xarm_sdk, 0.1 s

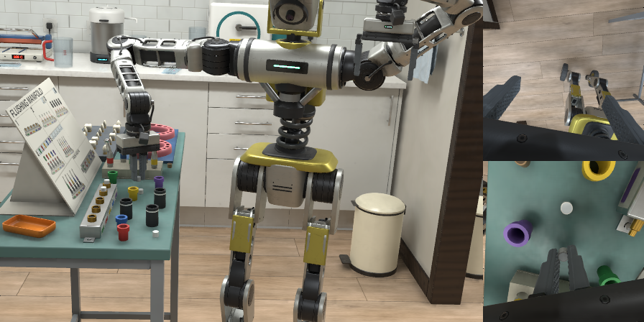R 288 -368 33, 0 0 -100, 74 -67 0, 12. L 337 272 390, 0 0 -100, 0 -100 0, 110. Base. Camera 1832 334 626, -92 -24 -30, -27 96 5
right.set_servo_cartesian([288.0, -367.9, 32.7, -180.0, 0.1, 48.1])
right.set_gripper_position(96)
left.set_servo_cartesian([337.2, 272.2, 389.6, 180.0, -0.1, 0.1])
left.set_gripper_position(850)
base.move(0.0, 0.0, 0.0)

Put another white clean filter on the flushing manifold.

right.set_servo_cartesian([330.7, -368.0, 54.7, -180.0, 0.1, 53.1])
right.set_gripper_position(0)
left.set_servo_cartesian([337.6, 272.2, 389.5, 180.0, 0.0, 0.1])
base.move(-0.1, 0.0, 0.0)
